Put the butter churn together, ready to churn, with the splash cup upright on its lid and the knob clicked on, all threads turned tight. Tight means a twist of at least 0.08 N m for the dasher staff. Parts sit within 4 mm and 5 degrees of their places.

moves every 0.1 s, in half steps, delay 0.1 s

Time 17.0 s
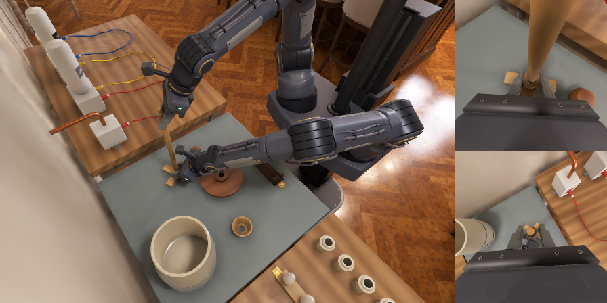C555 R458637373453588490478499598034e546562423 L458706374433571524533500594033e554614341

R508504501508500458500
R508502501508500458500
R508502501507500460500
R508502503508500465500
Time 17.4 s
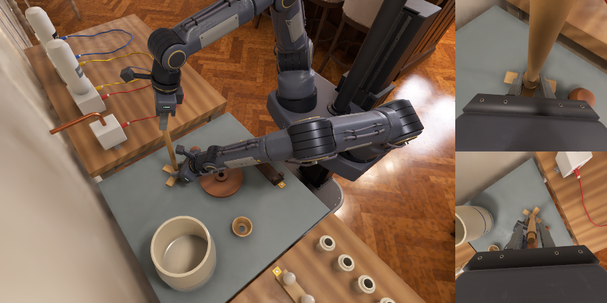C555 R459638373480598496478500598034e534567420 L458706374433571524533500594033e554614341

R506500502507494473500
R504500501505458485500
R504500501502418494500
R504500501498394499500
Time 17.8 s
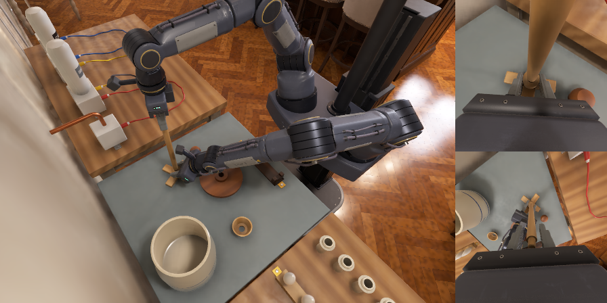C555 R460639373500600500468500595034e525574417 L458706374433571524533500594033e554614341

R504498501498392499500
R502498501500390500500
R502498501500390500500
R502498501500392500500
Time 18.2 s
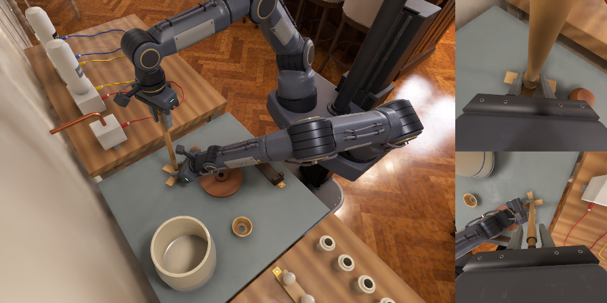C555 R460639373501600500411501546034e522574421 L458706374433571524533500594033e554614341

R504498501499392502500
R504498499497390501500
R502498501498390499500e489506509
R502500501500390500500
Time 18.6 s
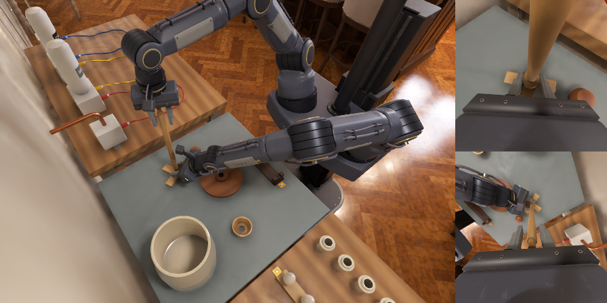C555 R460639373500600500404500472034e519574425 L458706374433571524533500594033e554614341

R504500499500390500500
R504498501500392500500
R502498501500392500500
R502498501500392500500
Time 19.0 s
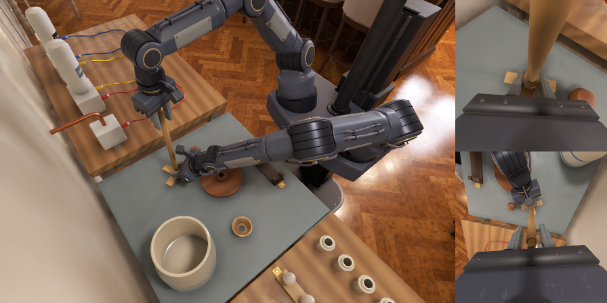C555 R460639373501600500452500412034e517575427 L458706374433571524533500594033e554614341

R502498501498392499500
R502498501498390499500
R502498501500398500500
R504498499499434502500
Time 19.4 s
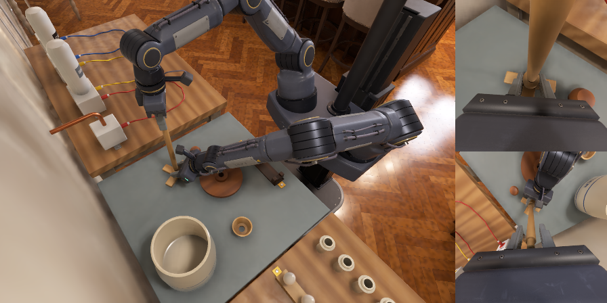C555 R460639373501600500526500403034e514576430 L458706374433571524533500594033e554614341

R504498499500472500500
hold
R503500499500500500500
hold
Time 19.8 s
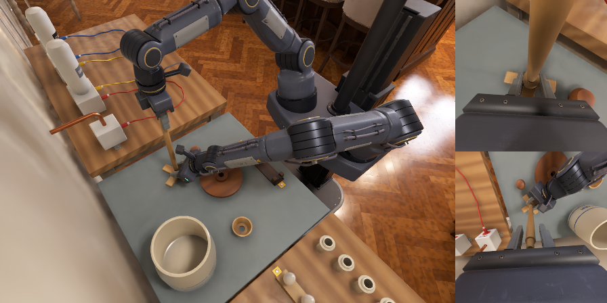C555 R460639373501600501554500416034e513577431 L458706374433571524533500594033e554614341

R504498501
hold
R502498501500500500466
hold
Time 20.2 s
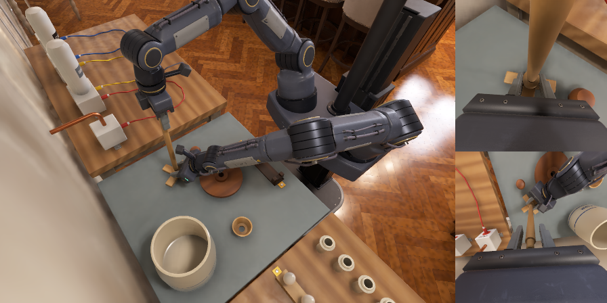C555 R460639373500600500554500416034e513576431 L458706374433571524533500594033e554614341

R500498500
hold
R502498501500508500500
R502500501500546500500
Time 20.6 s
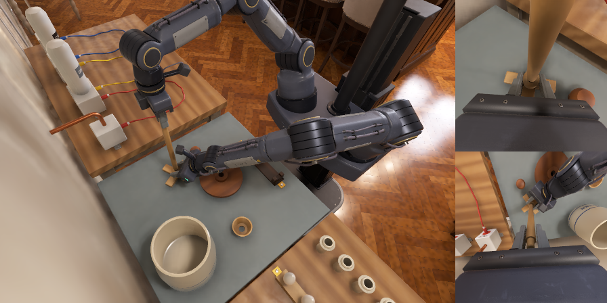C555 R459639373500600500554500416018e513577431 L458706374433571524533500594033e554614341

R502500501500588500500
R503500499502610501500 L502498501
R504500499502614501500e516496478
R504500501502614501500
